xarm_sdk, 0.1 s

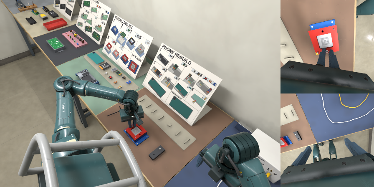R 393 -139 272, 0 0 -100, 0 -100 0, 110. L 376 300 51, 1 -1 -100, -93 36 -1, 12. Base. Camera 74 -171 890, 41 55 -73, 81 -59 1
right.set_servo_cartesian([392.8, -138.8, 271.9, -180.0, 0.0, 0.0])
right.set_gripper_position(850)
left.set_servo_cartesian([376.1, 300.3, 51.4, -179.2, -0.1, -111.1])
left.set_gripper_position(95)
base.move(0.0, 0.0, 0.0)

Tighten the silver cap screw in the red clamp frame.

right.set_servo_cartesian([392.7, -138.7, 272.1, -180.0, 0.0, 0.0])
left.set_servo_cartesian([376.1, 300.4, 51.1, -179.2, 0.0, -93.4])
base.move(-0.2, 0.0, 0.0)
